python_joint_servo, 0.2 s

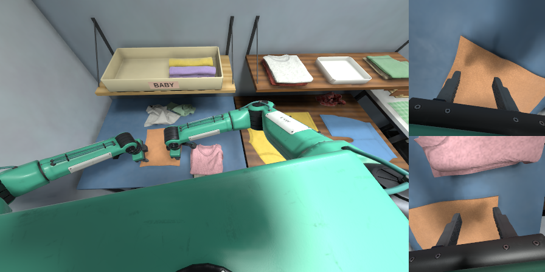R joints 59 9 -99 93 54 -76 9, 444 78 93, 6 4 -100, -99 15 -6, 56. L joints 49 53 -88 105 52 -62 -22, 478 269 60, 10 -5 -99, 99 13 9, 56. Torso joints 792. Base. Camera 121 -10 806, 49 -9 -87, -18 -98 0
right.servo_j([1.025, 0.159, -1.732, 1.625, 0.940, -1.334, 0.165])
right.gripper.move(0.056)
left.servo_j([0.849, 0.922, -1.543, 1.829, 0.905, -1.079, -0.391])
left.gripper.move(0.056)
torso.move(0.792)
base.move(0.000, 0.000, 0.000)

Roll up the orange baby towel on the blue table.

right.servo_j([0.991, 0.107, -1.743, 1.537, 0.924, -1.303, 0.146])
left.servo_j([0.868, 0.943, -1.573, 1.809, 0.954, -1.053, -0.596])
